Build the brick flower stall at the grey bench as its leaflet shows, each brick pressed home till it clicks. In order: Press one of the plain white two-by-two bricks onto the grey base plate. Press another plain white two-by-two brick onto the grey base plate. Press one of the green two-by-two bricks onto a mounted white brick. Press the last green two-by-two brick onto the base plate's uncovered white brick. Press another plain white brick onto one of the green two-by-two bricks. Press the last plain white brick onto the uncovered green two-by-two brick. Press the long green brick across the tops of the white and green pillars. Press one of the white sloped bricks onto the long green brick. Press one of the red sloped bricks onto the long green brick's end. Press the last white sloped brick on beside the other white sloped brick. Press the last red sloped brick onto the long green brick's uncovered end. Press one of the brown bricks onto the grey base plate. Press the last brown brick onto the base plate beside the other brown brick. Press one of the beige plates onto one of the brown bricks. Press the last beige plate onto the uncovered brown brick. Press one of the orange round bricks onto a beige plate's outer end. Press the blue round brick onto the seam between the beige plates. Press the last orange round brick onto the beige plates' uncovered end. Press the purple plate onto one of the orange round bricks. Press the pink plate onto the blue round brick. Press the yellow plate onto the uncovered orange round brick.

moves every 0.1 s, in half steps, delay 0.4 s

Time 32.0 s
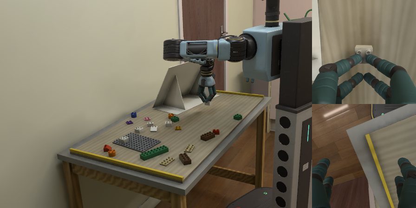C519 R643650769500600500421500439112t519434631i519566631m481566631r481434631e718583756 L558658704500600500582500442005t518510631i519489631m481492629r481507629e514577647

R499440498e498444501 L499440498e500444500
R499430498e498440501 L499430498e500438500
R501430497e500440500 L499430498e500438500
R501434497e500442500 L499434498e500438500
R501440497e498442501 L501440497e501442502
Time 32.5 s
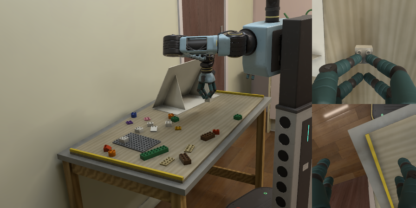C519 R643644769500600500421500439112t519434631i519566631m481566631r481434631e718578756 L558652704500600500582500442005t518510631i519489631m481492629r481507629e514573647

R499440498e499442503 L501442497e501442502
R499444498e499446503 L501446497e501446502
R499450498e498452501 L499452498e501452502
R501450497e498452501 L499450498e501452502
R501448497e498448501 L499446498e501448502
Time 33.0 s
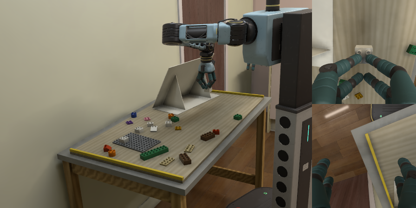C519 R643630769500600500421500439112t519434631i519566631m481566631r481434631e718565756 L558638704500600500582500442005t518510631i519489631m481492629r481507629e514559646

R499444498e498444501 L501444497e501444502
R499442498e498444501 L501442497e501444502
R501444497e499444503 L501446497e501444502
R501454497e498450501 L499454498e501452504
R501468497e497460503 L499468498e501462504
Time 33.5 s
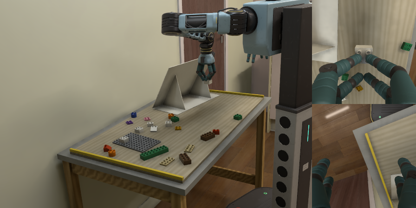C519 R643619769500600500421500439112t519434631i519566631m481566631r481434631e718554756 L558626704500600500582500442005t518510631i519489631m481492629r481507629e514548647

hold
hold
hold
L501498497
hold
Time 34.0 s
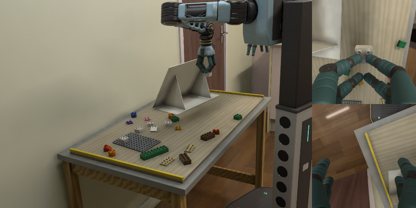C519 R643609769500600500421500439112t519434631i519566631m481566631r481434631e718543756 L558617704500600500582500442005t518510631i519489631m481492629r481507629e514537647

hold
L492502490500492500500
L481506483500482500500
L464512471500474500500
L449518459500468500500
L429526445500466500500
L417532434500466500500
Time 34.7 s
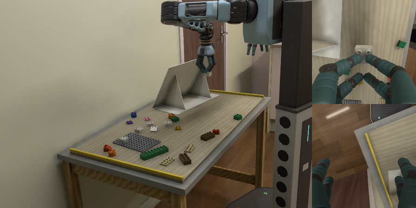C519 R643609769500600500421500439112t519434631i519566631m481566631r481434631e718542756 L557617703500600500583500444005t518510631i519489631m481492629r481507629e514536647

L406536428500466500500
L402538423500464500500e508506399
L399538422500464500500
L399538422499464503500
L399538422499466503500
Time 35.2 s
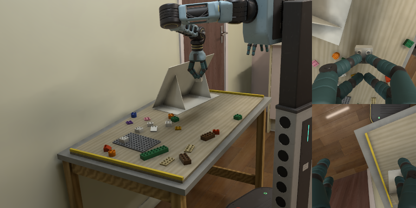C519 R643609769500600500421500439112t519434631i519566631m481566631r481434631e718541756 L544622694500600500594500465005t518510631i519489631m481491629r481507629e512538632

L401538421499466503500t500496498i500507497m500502499r500498499
L404538418501466502500t500495498
L409540414500466500500i500508497m500503499r500497499
L414538408500464500500t500494498i500510496m500504499r500496499
L420538403498464501500i500509496m500503499r500497499
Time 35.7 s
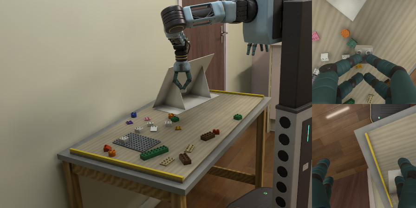C519 R643609768500600500421500439112t519434631i519566631m481566631r481434631e718541756 L522631677500600500600500491005t518510631i519489631m481492629r481507629e515540611

L427538397499464503500i500510496m500504499r500496499
L433538392499466503500m500503499r500497499
L439538390501466502500t500495498i500507497m500501500r500499500
L440538388501466502500
L442538387499464503500
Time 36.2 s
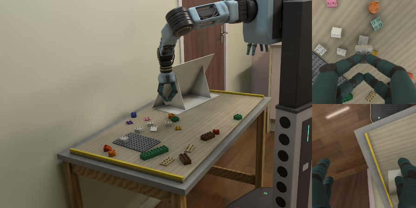C519 R643609768500600500421500439112t519434631i519566631m481566631r481434631e718541756 L503639659501600500599499517005t518510631i519489631m481493629r481506629e520541599

L442538387498464501500t500496498m500501499r500499499
L442538387498466501500i500506498
L442538387499466503500m500500499r500500499
L441538389499466503500i500507497m500502499r500499499
L445540394499464503500t500494498i500510496m500504499r500496499
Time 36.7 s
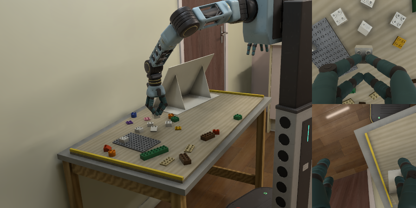C519 R643609768500600500421500439112t519434631i519566631m481566631r481434631e717541756 L489648635501600500591499542005t518510631i519488631m481492629r481506629e525541592

L452542409501464502500t500493497i500512495m500505498r500495498
L460542425499466503500m500505498r500494498
L474540452499470503500r500495498
L487534475499474503500i500511495m500504498r500496498
L497522491501482502500
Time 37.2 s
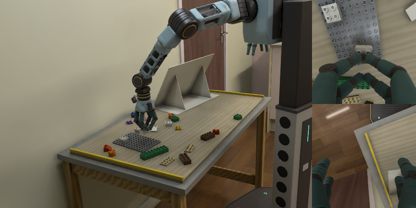C519 R643609768500600500421500439112t519434631i519566631m481566631r481434631e717541756 L477657612501600500577499564005t518510631i519488631m481493629r481506629e523543594

Lt500495498i500509496m500502499r500498499
Lt500497499i500506498m500499501r500501501
hold
hold
hold
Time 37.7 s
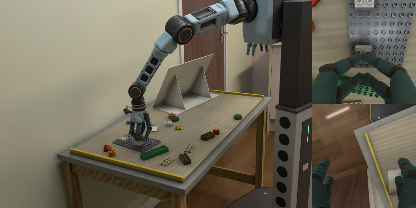C519 R643609768500600500421500439112t519434631i519566631m481566631r481434631e717541756 L472664604500600500563500578005t518510631i519488631m481493629r481506629e520549601

hold
hold
L504498501
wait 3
L506510500
L508520499
L504518501
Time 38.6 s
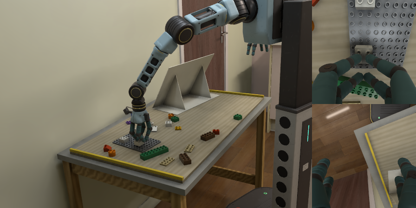C519 R643609768500600500421500439112t519434631i519566631m481566631r481434631e717541756 L472664604500600500563500578005t518510631i519488631m481492630r481507630e520549601

L497510503
L494504502
L496504499
L501502497
L505500496i500506498m500501499r500499499
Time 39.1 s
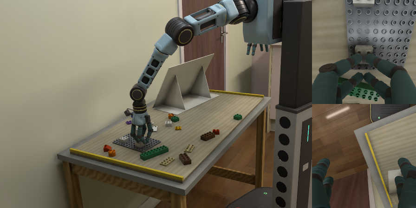C519 R643609768500600500421500439112t519434631i519566631m481566631r481434631e717541756 L473667604500600500563500578005t518510631i519489631m481492630r481507630e520551603

R499498498 L504508499t500495498i500507497m500502499r500498499
L502514499i500508497m500503499r500497499
L502520499t500494498m500503499r500497499
L504524501t500493497i500510496m500505498r500495498
L504528501t500492497i500512495m500506497r500494497
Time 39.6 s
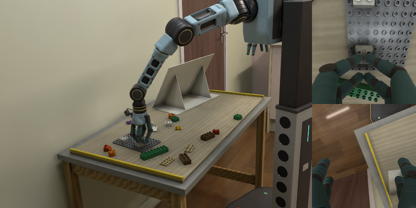C519 R643609769500600500421500439112t519434631i519566631m481566631r481434631e717541756 L473667604500600501563500578005t518510631i519489631m481492630r481507630e520551603

L504530499t500492497m500507497
Lt500490496i500516494m500509495r500491495
Lt500489496i500519493m500511494r500489494
Lt500487495i500520492m500513493r500487493
Li500522491m500514493r500486493
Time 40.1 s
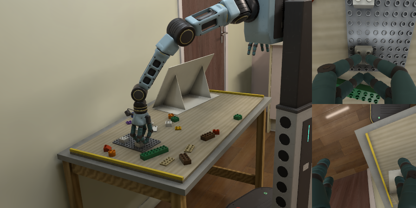C519 R644609769500600500421500439112t519434631i519566631m481566631r481434631e717541757 L473667604498600501562501578005t518510630i519488630m481493629r481506629e520552604

L502528499t500486494r500486492
hold
L502522499
L499512498i500522490
L499504498
L499498498
L499494498
L501490497
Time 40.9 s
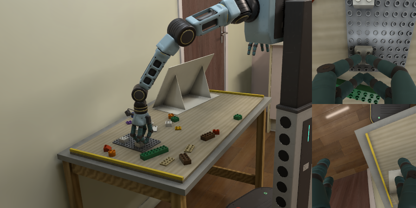C519 R644609769500600500421500439112t519434631i519566631m481566631r481434631e717541757 L473667604497600502562500578005t518510630i519488630m481494629r481505628e520553604

L504488499t500489495i500518492m500510495r500490495
Lt500493498i500512496m500504499r500497499
L504494499t500495498i500509497m500502499r500499499
L502496499m500501499r500499499
Lt500495498i500508497m500501499r500499499
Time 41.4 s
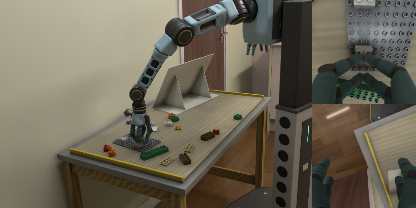C519 R643609768500600500421500439112t519434631i519566631m481566631r481434631e717541756 L472667604500600501563500578005t518510630i519488631m481494629r481505628e520551603

Lm500501500
L502500499t500496499r500499500
L504506499
L504512499
L500512500i500507498
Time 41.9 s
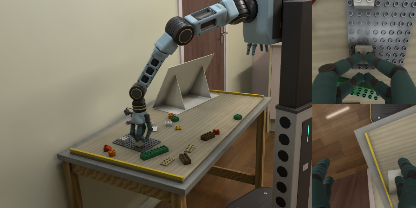C519 R643609768500600500421500439112t519434631i519566631m481566631r481434631e717541756 L473666604500600500563500578005t518510631i519488631m481493629r481506629e520550602

L495508504i500506498m500500499r500499500
L495506504m500501499r500499499
L496504499t500495498i500507497m500502499r500498499
L501500497i500508497r500497499
L507500495t500494498i500509497m500504499r500496499
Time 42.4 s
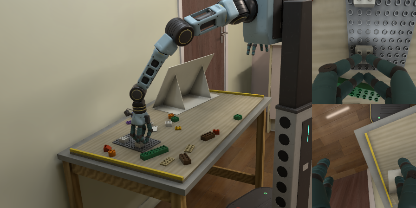C519 R643609768500600500421500439112t519434631i519566631m481566631r481434631e717541756 L473667604500600500563500578005t518510631i519489631m481492629r481507629e520551603

L506506498t500493497i500511496m500505498r500495498
L504514499t500492497
L503520501t500493497
L503524501r500496498
L503522501i500511496
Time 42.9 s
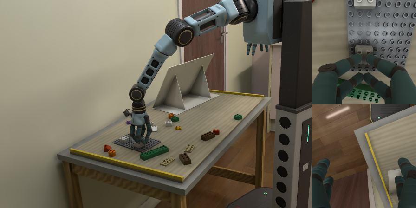C519 R643609769500600500421500439112t519434631i519566631m481566631r481434631e717541757 L472667604500600501562500578005t518510631i519489631m481492629r481506629e520552603

L504524501i500511496m500505498r500495498
L504524501499500496500t500491497i500514495m500507497r500493497
Lt500490496i500515494m500508496r500492496
Li500516493m500509495r500491495
Li500517493
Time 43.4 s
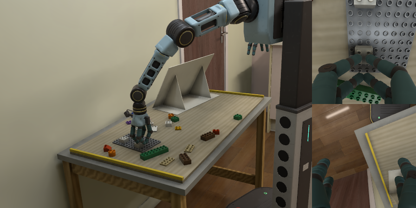C519 R644609769500600500421500439112t519434631i519566631m481566631r481434631e717541757 L472668604499600501562500578005t518510630i519489631m481493629r481506629e520553604

Lt500489496i500518493m500510495r500490495
Lt500488495i500520492m500512494r500489494
Li500520491r500488493
L502524499
L502526499
Lt500487495i500521491m500513494
L502520499t500489496i500519493m500511495r500490495
L500510500t500496499i500510497m500503499r500498499
L499504498t500504501i500499500m500494502r500508502
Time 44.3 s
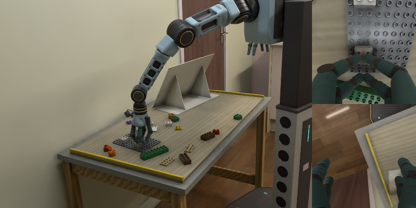C519 R644609769500600500421500439112t519434631i519566631m481566631r481434631e717541757 L473668604498600501562501578005t518510630i519488630m481494628r481505628e520554604

L499502498t500506501i500496501m500491502r500511502
L500494500t500507501i500495501r500509502
L503484501t501507501i500494501
L507474508i500494502
L515464518500502500500t500501501i500498501
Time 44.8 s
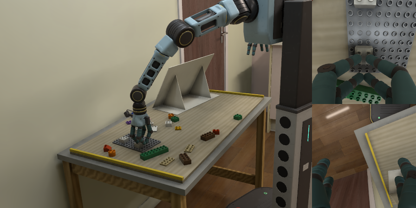C519 R643609768500600500421500439112t519434631i519566631m481566631r481434631e717541757 L472668604499600501562500578006t518511630i519489630m481491629r481509629e520553604

L527464539500504500500t500499500i500501500
L541470562500506500500
L551478584500508500500
L559484600500508500500t500499500
L563488609500508500500
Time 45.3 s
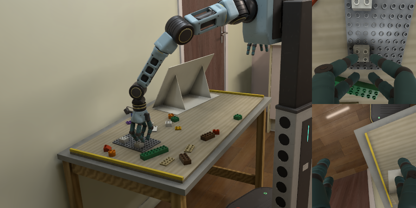C519 R643609768500600500421500439112t519434631i519566631m481566631r481434631e717541756 L473664606500600500563500578019t519518631i519482632m481485631r481515631e520549601

L566490612500506500500
L567490610500506500500
L567490610502506499500
L567492610502508499500
L567492610502508499500
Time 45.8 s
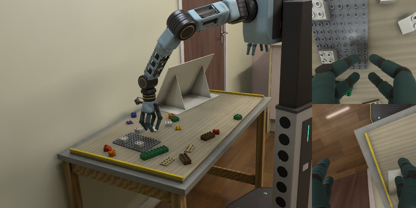C519 R643609768500600500421500439112t519434631i519566631m481566631r481434631e717541756 L485660625500600499567501574016t519516631i519484631m481485631r481516631e522544597

L567492610500508500500
L566492612500508500500
L565494610
L565494608502506499500
L561500597502508499500
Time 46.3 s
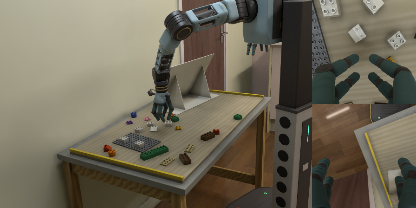C519 R643609768500600500421500439112t519434631i519566631m481566631r481434631e717541756 L499658648500600500571500571015t519516631i519484631m481485631r481516631e519545602

L553510583500508500500
L540518562500508500500
L524524538
L512522517502504499500
L506514504
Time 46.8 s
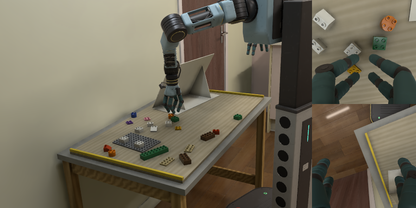C519 R643609769500600500421500439112t519434631i519566631m481566631r481434631e717541756 L512658671500600499574501567015t519516631i519484631m481485631r481516631e515549615

hold
hold
hold
hold
hold
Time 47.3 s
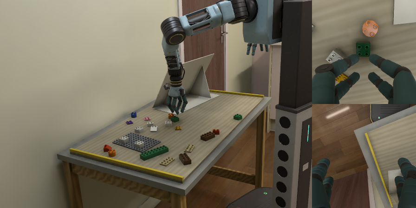C519 R643609769500600500421500439112t519434631i519566631m481566631r481434631e718541756 L516662678500600499576500564015t519516631i519484631m481485631r481516631e514553624

L499500498
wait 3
L499508498
L497518497
L497526497
L497530497
L499528498
L502524499t500495500i500505500m500504500r500495500
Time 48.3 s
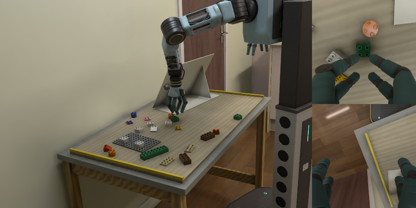C519 R643609769500600500421500439112t519434631i519566631m481566631r481434631e717541756 L516662678500600500577500564015t519516631i519484631m481485631r481516631e514553624

L501516497
L502510499t500495500i500505500m500504500
Lt500498499i500503499r500498499
Lt500493497i500510496m500509496r500491496
L499502498t500490495i500516492m500515493r500485493
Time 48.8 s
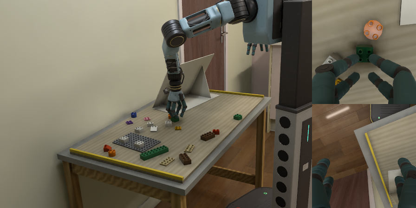C519 R643609769500600500421500439112t519434631i519566631m481566631r481434631e717541756 L515668678500600500577500564013t519515631i519485631m481485631r481515631e515556627

L499500498t500489495i500517492m500515493r500485493
L499492498
L499478496i500517492
L496460489t500490496i500515493m500508496r500491496
L489446476500498500500t500494498i500509496m500503499r500497499
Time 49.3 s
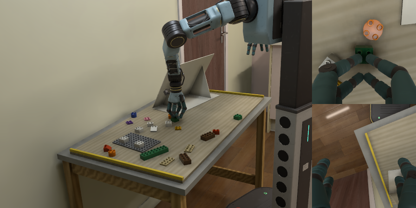C519 R643609769500600500421500439112t519434631i519566631m481566631r481434631e717541756 L515669678500600500577500564005t519511631i519489631m481494629r481506628e515557627

L473446450500496500500i500508497m500502499
L458454426500494500500i500510496m500504498r500495498
L448468404499492498500t500492497i500512495m500506497r500494497
L442480393499492498500i500513495m500507497r500493497
L438488388500494500500i500511496m500505498r500495498
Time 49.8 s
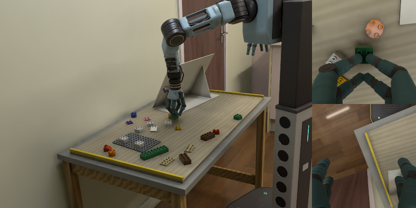C519 R643609769500600500421500439112t519434631i519566631m481566631r481434631e718541756 L514664676500600500576500565005t519511631i519489631m481494629r481506629e515554623

L438492386500494500500t500496499i500507498m500501500r500499500
L438494386498494501500i500507497
L436494387498492501500
L438494386i500506498m500501500r500499500
L438492386500492500500t500497499i500505498
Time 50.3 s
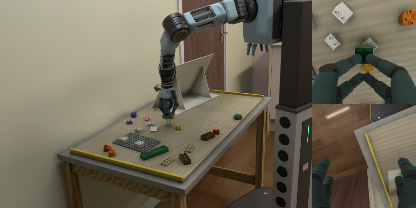C519 R643609768500600500421500439112t519434631i519566631m481566631r481434631e717541756 L503657658500600500573500568005t519510631i519489631m481493629r481506629e517547606

L436492387m500500499r500500499
L436492387500494500500i500504498
L437494389499494503500
L440498392499492503500
L448506404i500506498m500501500r500499500
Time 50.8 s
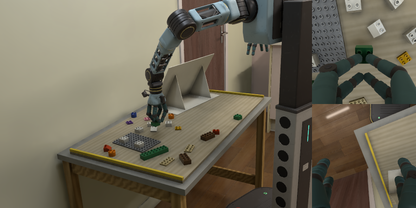C519 R643609768500600500421500439112t519434631i519566631m481566631r481434631e717541756 L490656633501600500570500572005t519510631i519489631m481492630r481507630e522543595

L457514422498494501500t500495498i500508497m500503499r500497499
L471520449499494503500t500494497i500509496m500505498r500495498
L483522472t500495498i500508497m500503499r500497499
L495518487t500496498i500506497m500501500r500499500
L501508496500498500500t500497499i500506498
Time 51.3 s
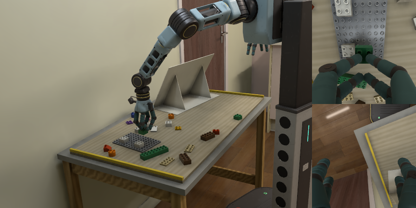C519 R643609768500600500421500439112t519434631i519566631m481566631r481434631e717541756 L476656610501600500566500575005t519510631i519489631m481492629r481507629e523543594

hold
L502498499
hold
hold
L504510499m500501500r500499500
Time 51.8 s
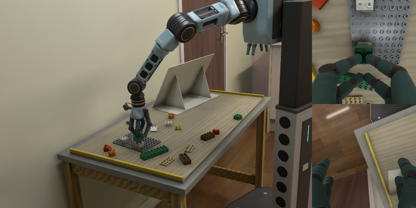C519 R643609768500600500421500439112t519434631i519566631m481566631r481434631e717541756 L472660604500600500564500577005t519510631i519489631m481492629r481507629e522547597

L506518500
L504518501i500505498e493510517
L499510504e492506518
L496504501
L496502499t500496498i500507497m500502499r500498499
L501498497t500497499i500505498m500501500r500499500
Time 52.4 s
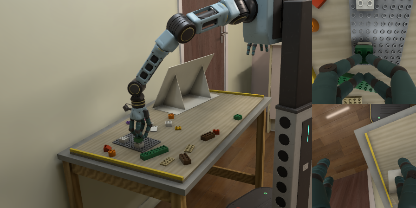C519 R643609768500600500421500439112t519434631i519566631m481566631r481434631e717541756 L472661603501600500563500577005t519511631i519489631m481492629r481507629e521548598

L505498496t500496498i500506497m500502499r500498499
L506504498i500506498
L504512501i500505498m500501499r500499499
L504518501i500507498m500502499r500498499
L504522501t500494498i500510496m500505498r500495498
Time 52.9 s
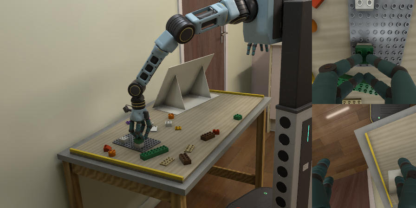C519 R643609769500600500421500439112t519434631i519566631m481566631r481434631e717541757 L472662604500600500564500577005t519511631i519489631m481492629r481507629e520548600

L503522501t500492497i500514494m500509496r500492496
L504522501t500490496i500516493m500511495r500490495
Lt500489496i500518492m500512494r500488494
Lt500487494i500521490m500514492r500485492
Li500522490m500515492
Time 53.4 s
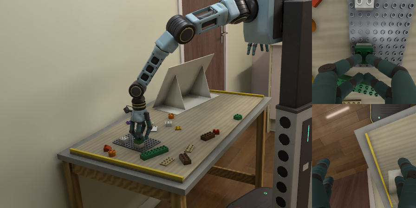C519 R643609769500600500421500439112t519434631i519566631m481566631r481434631e717541756 L472663604499600500563500577005t519511630i519489630m481493629r481506629e520549601

hold
Lt500486494i500522489r500485491
Li500523489m500516491r500484491
L502516499t500487495i500521491m500514493r500486493
L502510499t500495498i500511496m500505498r500496498
L500504500t500503501i500499500m500494502r500507502
L500502500t500506501i500496501m500490502r500511502
L502494499t500507502i500495502m500491502
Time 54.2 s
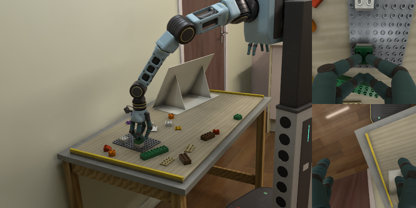C519 R644609769500600500421500439112t519434631i519566631m481566631r481434631e717541757 L472663604498600501563501578005t519510630i519488630m481494629r481505628e520549601

L502484499t500507502i500494502
L508474505499496498500t500505502i500493502
L521466516500488500500t500501500i500497500
L541466532500480500500t500499499i500500499
L561472552500474500500t500498499
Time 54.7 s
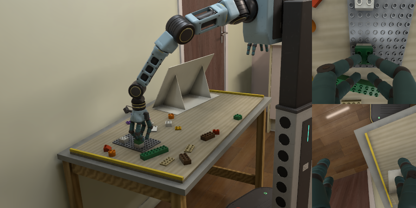C519 R643609768500600500421500439112t519434631i519566631m481566631r481434631e717541757 L472663604500600500563500577012t519515631i519487630m481486631r481515631e520549600

L579482571500470500500i500501500
L591490582500468500500
L596496589500468500500
L600498589500468500500
L601498591502466499500
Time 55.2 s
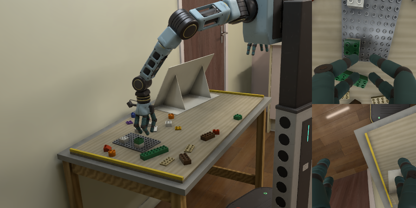C519 R643609768500600500421500439112t519434631i519566631m481566631r481434631e717541756 L479657610500600499554500584017t519516631i519484631m481484631r481516631e523543594

L603498590502466499500
L602500589502466499500
L602500589502466499500
L603500586502466499500
L606498583500466500500
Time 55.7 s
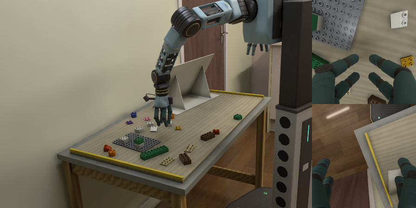C519 R643609768500600500421500439112t519434631i519566631m481566631r481434631e717541757 L500656629500600499533501595016t519516631i519484631m481484631r481516631e526541590

L611498577500466500500
L616500569502466499500
L620500561502466499500
L623500553502468499500
L626498548502468499500e484546567
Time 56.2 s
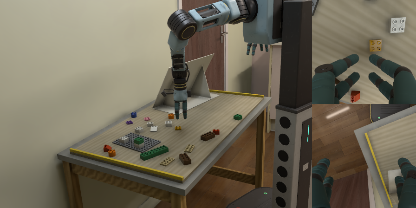C519 R643609768500600500421500439112t519434631i519566631m481566631r481434631e717541756 L522656647500600499509501600016t519516631i519484631m481484631r481516631e522544596

L627500546500466500500
L626500544500466500500
L628500541499466498500
L628498543501466497500
L628498543502466499500e524574596
